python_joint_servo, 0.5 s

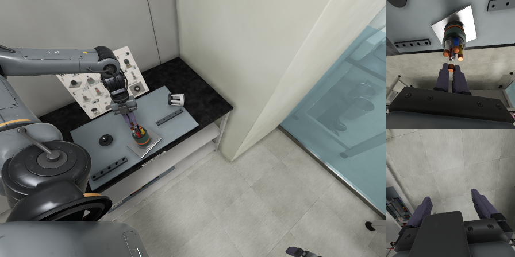R joints 4 1 7 96 1 -100 -8, 455 -300 837, 0 0 -100, 0 -100 0, 94. L joints 54 110 -80 110 -70 23 -17, 197 540 1008, -11 -33 -94, 95 -30 0, 13. Torso joints 507. Base. Head 55 59. Camera 199 55 1624, 29 42 -86, 82 -58 0
right.servo_j([0.076, 0.012, 0.126, 1.668, 0.013, -1.745, -0.139])
right.gripper.move(0.094)
left.servo_j([0.938, 1.919, -1.389, 1.918, -1.215, 0.396, -0.299])
left.gripper.move(0.013)
torso.move(0.507)
base.move(0.000, 0.000, 0.000)
head.move(0.954, 1.037)

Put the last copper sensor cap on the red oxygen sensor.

left.servo_j([0.900, 1.877, -1.414, 1.949, -1.181, 0.337, -0.376])
left.gripper.move(0.000)
